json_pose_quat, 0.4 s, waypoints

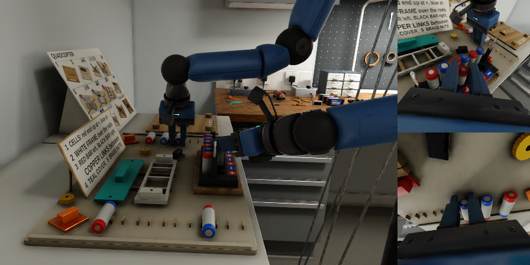R 507 -181 27, 0 -34 -94, 100 0 0, 20. L 391 19 89, 68 -65 -34, -69 -72 0, 25. Base. Camera 430 685 312, 2 -96 -29, -100 -3 3
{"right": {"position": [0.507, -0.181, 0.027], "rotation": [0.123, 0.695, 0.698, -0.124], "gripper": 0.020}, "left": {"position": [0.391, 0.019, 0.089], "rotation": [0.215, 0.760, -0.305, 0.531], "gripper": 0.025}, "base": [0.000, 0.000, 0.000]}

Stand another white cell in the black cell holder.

{"right": {"position": [0.507, -0.179, 0.031], "rotation": [0.116, 0.696, 0.699, -0.117], "gripper": 0.000}, "left": {"position": [0.391, 0.019, 0.091], "rotation": [0.211, 0.759, -0.308, 0.533]}}
